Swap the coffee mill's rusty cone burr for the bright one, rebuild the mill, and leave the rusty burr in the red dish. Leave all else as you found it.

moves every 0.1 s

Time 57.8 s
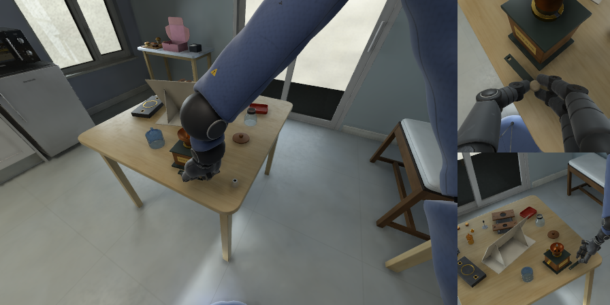C543 R475626353478587545589500545008t500483676i515514678m485513677e562471346

R500521499
R499515499500500500500
R499510499
R499504499
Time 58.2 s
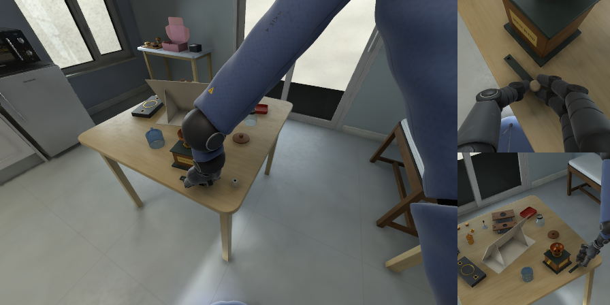C543 R475633353478587544589499546008t500483676i515514678m485513677e559477350

hold
hold
Rt500513495i500488496m500491497
Rt500501500i500499500m500499500
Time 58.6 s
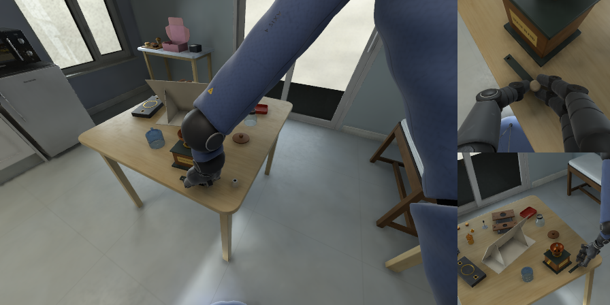C543 R475633353478587545589499546008t500483676i515514678m485513677e559478350

Rt500499500i500501500m500501500
Rt500498500i500503500m500503500
Rt500497499i500503499m500504500
Rt500492500i500509500m500510501
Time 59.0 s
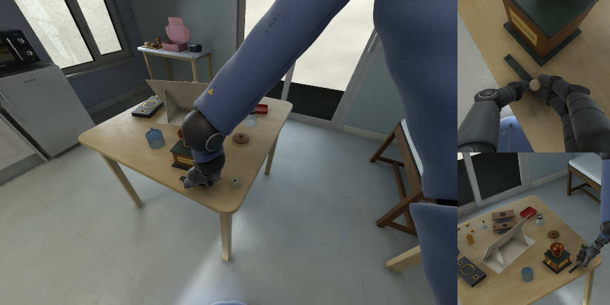C543 R475634353478587545589499546013t500480677i515517679m485514677e558478351

R499501499t500487499i500514499m500516501
Rt500490500i500511500m500515501
Rt500496500i500506500m500516502
Ri500501500m500512502
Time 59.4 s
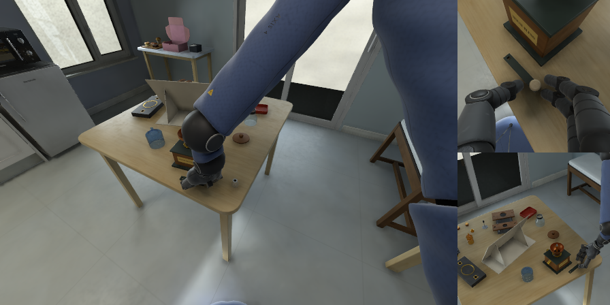C543 R475634353478587544589499546037t500469676i515529678m485526677e558478351

R500494499t500498501i500502500m500514502
R500485499t500498500m500513502e508488492
R499473500i500502500m500503501
R498462500500499500500t500499500m500495500
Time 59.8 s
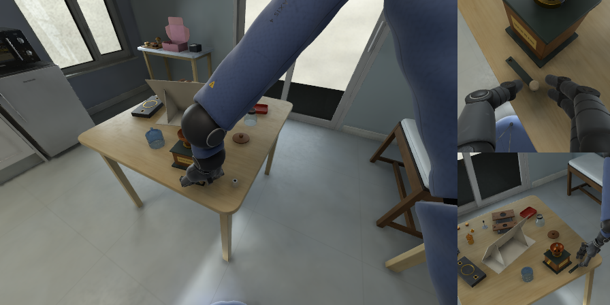C543 R475628353478587545589499546045t500468676i515531678m485539679e561473347

R496458507t500490500i500510500m500502499e528476480
R492459520500498500500t500482500i500518500m500512499e530481483
R487461532500497500500t500475500i500525500m500522500e529489488
R485464538500497500500t500475500i500525500m500524500e526495492
